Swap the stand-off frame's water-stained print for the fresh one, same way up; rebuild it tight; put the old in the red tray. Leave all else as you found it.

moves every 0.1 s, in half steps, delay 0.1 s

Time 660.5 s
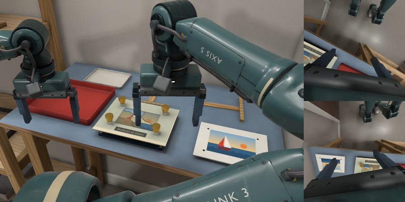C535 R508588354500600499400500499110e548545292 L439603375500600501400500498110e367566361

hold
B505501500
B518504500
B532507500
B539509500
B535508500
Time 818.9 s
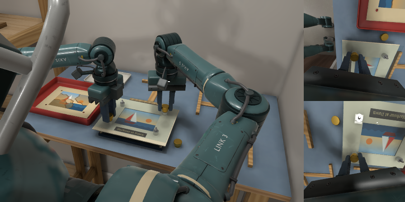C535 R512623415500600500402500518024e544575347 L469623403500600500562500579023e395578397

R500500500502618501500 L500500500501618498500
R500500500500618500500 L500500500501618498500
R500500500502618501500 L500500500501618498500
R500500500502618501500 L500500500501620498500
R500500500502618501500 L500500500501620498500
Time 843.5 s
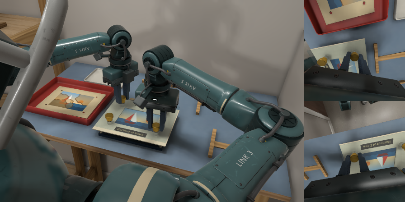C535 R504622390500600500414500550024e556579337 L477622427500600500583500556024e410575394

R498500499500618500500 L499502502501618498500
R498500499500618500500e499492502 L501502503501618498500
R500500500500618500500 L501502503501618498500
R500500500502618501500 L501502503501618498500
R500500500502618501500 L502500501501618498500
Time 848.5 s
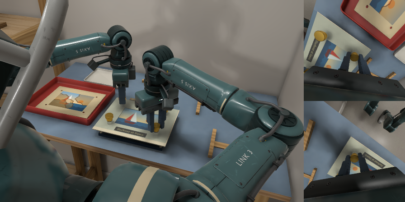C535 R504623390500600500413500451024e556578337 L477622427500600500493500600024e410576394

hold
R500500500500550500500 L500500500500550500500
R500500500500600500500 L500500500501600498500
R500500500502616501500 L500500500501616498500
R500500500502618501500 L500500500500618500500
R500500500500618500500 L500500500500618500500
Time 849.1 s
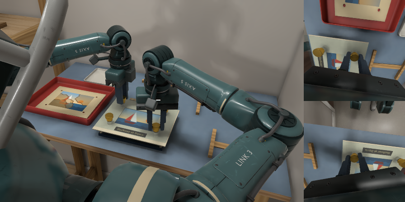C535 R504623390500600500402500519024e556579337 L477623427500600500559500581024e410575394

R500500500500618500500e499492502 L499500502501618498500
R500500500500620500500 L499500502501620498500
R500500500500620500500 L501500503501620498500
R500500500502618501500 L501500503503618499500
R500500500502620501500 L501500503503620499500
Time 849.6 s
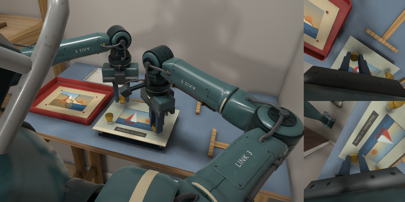C535 R504623390500600499463500593024e556578337 L477623427500600499600500493024e410576394

R500500500500618500500 L502500501501618498500
R500500500500618500500 L502500501501618498500
R500500500500620500500 L502500501501620498500
R500500500502620501500 L502500501501620498500
R500500500503620499500 L502500501501620498500
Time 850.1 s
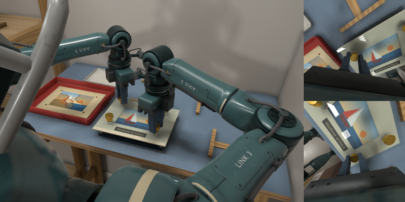C535 R504623390500600499567501574024e556579337 L477623427500600500538500407024e410575394

R500500500500618500500 L502500501501618498500
R500500500500618500500 L502500501501620498500
R500500500500618500500 L502500501500618500500
R500500500500620500500 L503500499500618500500
R500500500500618500500e500496500 L503500499501618498500
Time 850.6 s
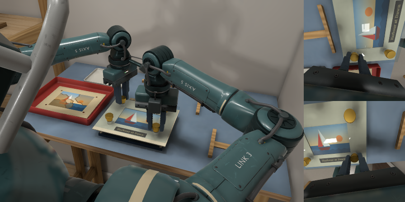C535 R504623390500600500592500461024e556580337 L477623427500600500425500434024e410575394

R500500500500620500500 L503500499501620498500
R500500500503620499500 L503500499501620498500
R500500500501618498500 L501500498500620500500
R500500500500610500510 L501500498500610500508
R500500500500568500508 L501500498498568499500
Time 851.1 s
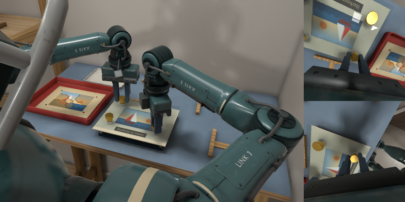C535 R504623390500600500505500400024e556580337 L477623427500600501408500538024e410574394

R500500500500524500500 L500500500500524500500
L499500502500504500500
R500500500500492500500 L499500502500492500500
R500500500500450500500 L500500500500450500500
R500500500500406500500 L500500500500406500500
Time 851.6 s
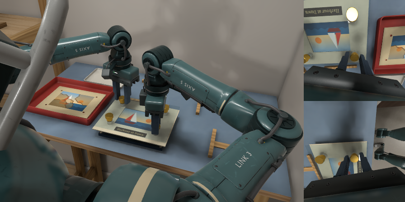C535 R504623390500600500492500400032e556580337 L477623427500600500414500550032e410574394

R500500500500384500500 L500500500500384500500
R500500500500382500500 L500500500500380500500
R500500500498380499500 L500500500499380502500
R500500500498380499500 L500500500499382502500
R500500500500382500500 L500500500500382500500
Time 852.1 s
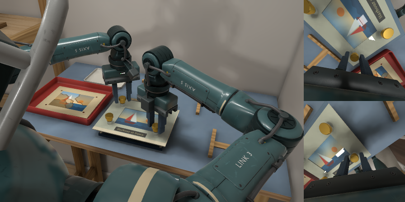C535 R504623390500600500584500446032e556579337 L477623427500600500415500448032e410574394

R500500500500382500500 L500500500500382500500
R500500500498382499500 L500500500500380500500
R500500500498382499500 L500500500500382500500
R500500500499380502500 L500500500500382500500
R500500500499380502500 L500500500500380500500
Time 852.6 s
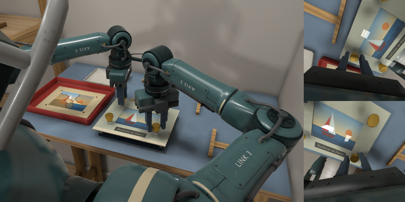C535 R504623390500600500591500542032e556579337 L477623427500600500498500400032e410574394

R500500500500382500500 L500500500500380500500
R500500500500382500500 L500500500499382502500
R500500500498380499500 L500500500499382502500
R500500500498382499500 L500500500500382500500
R500500500500382500500 L500500500500382500500
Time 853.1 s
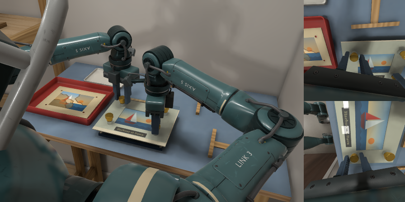C535 R504623390500600499490501600032e556579337 L477623427500600500594500466032e410574394

R500500500500382500500 L500500500500382500500e502510501
R500500500500382500500e500494500 L500500500499382502500
R500500500498380499500 L498502499499380502500
R500500500500380500500 L500500500500380500500
R500502500500382500500 L500502500500382500500
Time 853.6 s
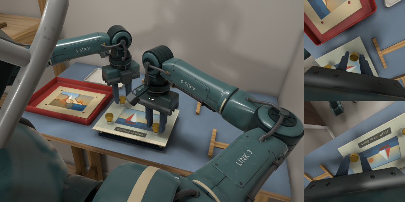C535 R504623390500600500406500534032e556578337 L477623427500600500572500570032e410575394

R500500500498382499500 L500500500500382500500
R500498500498390499488 L500500500500390500488
R500500500500432500500 L500500500500430500500
R500500500500476500500
hold
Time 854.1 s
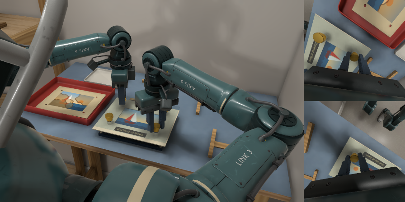C535 R504623390500600500413500451024e556578337 L477623427500600501493499600024e410576394

R500500500500508500500 L500500500500508500500
R500500500500550500495 L500500500500550500495
R500500500500594500500 L500500500500596500500
R500500500502616501500 L500500500500616500500
R500500500502620501500 L500500500500618500500
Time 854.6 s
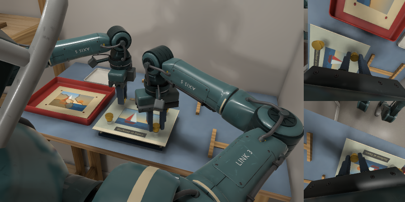C535 R504623390500600500400500496024e556579337 L477623427500600500540500592024e410575394

R500500500500618500500 L500500500500618500500
R500500500500618500500e499492502 L500500500500618500500
R500500500500618500500 L502500501500618500500
R500500500502618501500 L502500501501618498500
R500500500502620501500 L502500501501620498500
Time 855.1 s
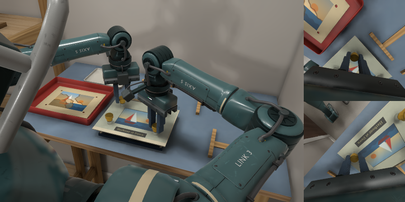C535 R504623390500600499443501582024e556578337 L477623427500600500599500516024e410575394

R500500500502620501500 L502500501501620498500
R500500500500618500500 L502500501501618498500
R500500500500618500500 L502500501501618498500
R500500500502620501500 L502500501501620498500
R500500500503620499500 L502500501499620497500
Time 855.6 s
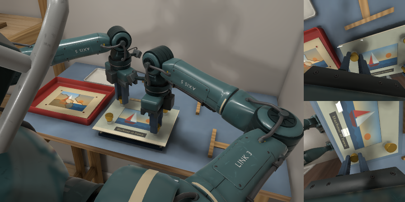C535 R504623390500600499550501587024e556579337 L477623427500600500557500418024e410575394

R500500500501620498500 L502500501499620497500
R500500500500618500500 L502500501501618498500
R500500500500618500500 L502500501500618500500
R500500500500620500500 L502500501500620500500
R500500500500618500500 L502500501501618498500
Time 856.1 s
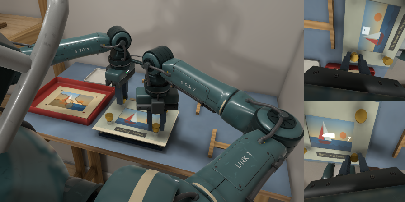C535 R504623390500600500598500482024e556580337 L477623427500600500442500419024e410575394

R500500500503618499500e500496500 L503500499501620498500
R500500500503618499500 L503500499501620498500
R500500500500618500500 L503500499501618498500
R500500500500622500500 L503500499499620497500
R500500500502616501500 L500500500498616499500
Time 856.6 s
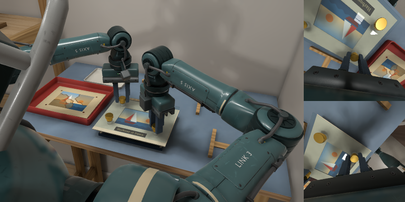C535 R504623390500600500527500404025e556580337 L477623427500600500401500517025e410574394

R500500500502590501500 L502500501500592500500
R502500501500564500500 L500500500502564501500
R500500500500544500500e500496500 L500500500501544498500
R500500500500528500500 L500500500501528498500
R500500500500516500500 L500500500500514500500
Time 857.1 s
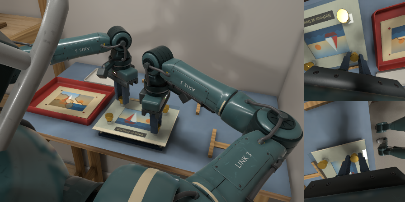C535 R504623390500600500462500407024e556579337 L477623427500600500433500574024e410574394

hold
hold
R500500500500512500500 L500500500500514500500
R500500500500524500500 L500500500500526500500
R500500500500520500500 L500500500500520500500
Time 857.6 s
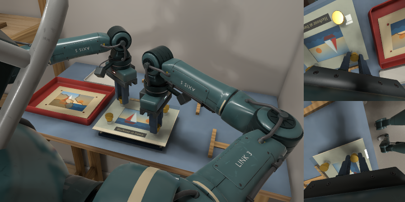C535 R504623390500600500453500412024e556579337 L477623427500600500441500581024e410574394

hold
hold
R500500500500502500527 L500500500500500500527
hold
hold
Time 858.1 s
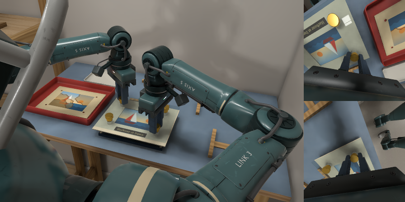C535 R504623390500600500448500415028e556580337 L477623427500600500446500584030e410574394

hold
hold
hold
R500498500 L500498500
R500488500500498500500 L500488500500498500500
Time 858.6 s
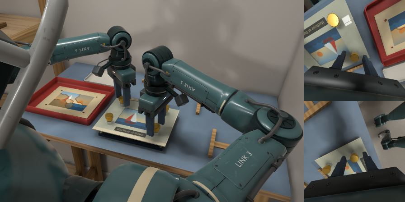C535 R504623390500600500447500415051e556579337 L477623427500600500446500584050e410574394

R500472500500494500511 L500472500500496500511
R499452496500490500500e503468499 L497450497500492500500e504490499
R502434488500486500519e506446494 L491434490500486500518e492474499
R504424476500482500500e510430482 L482426483500482500500e480460502
R505422468500480500510e511424474 L476424477500478500510e473458504
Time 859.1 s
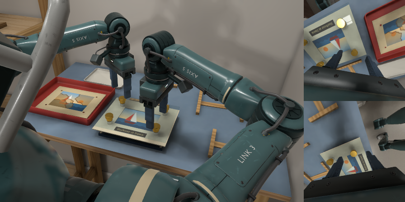C535 R504611389500600500455500411074e556573337 L476611426500600500439500579074e409570394

R506428464500478500500e510428470 L475430473500478500500
R505434466499478502500e506432468 L475434475500478500500
R505450474499484502500e505448474 L479450480499484502500e480468495
R502468482500490500500e501470484 L487468487497490501500e487464494
R501486492 L493486496
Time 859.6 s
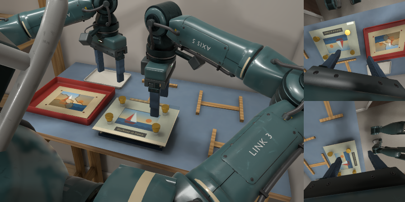C535 R506594380500600500472500404081e558554329 L470594420500600500426500567080e402560394

R501496498 L498496499500498500500
hold
hold
hold
hold
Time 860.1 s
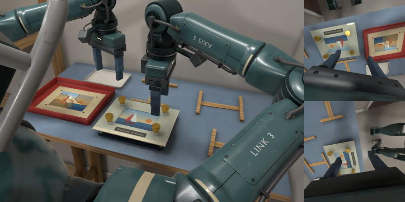C535 R506593379500600500473500404081e559553328 L469593419500600500425500566080e401557394

hold
hold
hold
hold
hold
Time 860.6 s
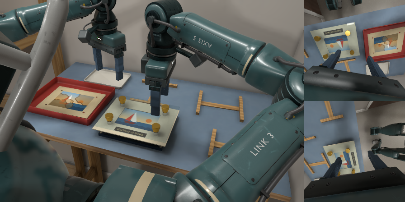C535 R506593379500600500473500404081e559553328 L469593419500600500425500566080e401557394

done
